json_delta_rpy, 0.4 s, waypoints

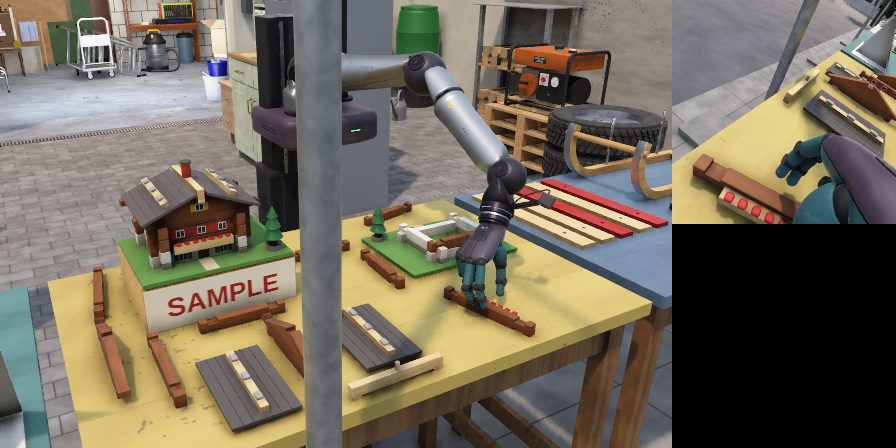R 781 22 41, 22 5 -97, 23 -97 0, 50, tips 15 14 124, 24 79 125, 6 79 125, -10 40 66, -22 39 60. Base. Camera 1541 -727 616, -81 44 -38, 48 88 0

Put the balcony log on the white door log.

{"arm": {"position": {"x": -0.1, "y": -0.3, "z": -18.7}, "grip": 0.38, "thumb": {"thumb_x": 0.1, "thumb_y": 7.1, "thumb_z": 0.1}, "index": {"index_x": 0.0, "index_y": -7.4, "index_z": 0.0}, "middle": {"middle_x": 0.0, "middle_y": -8.5, "middle_z": 0.0}, "ring": {"ring_x": -0.1, "ring_y": 0.0, "ring_z": -0.1}, "little": {"little_x": 0.2, "little_y": 0.0, "little_z": 0.0}}, "base": {"forward": 0.3, "left": 0.0, "turn_left": 0.0}}
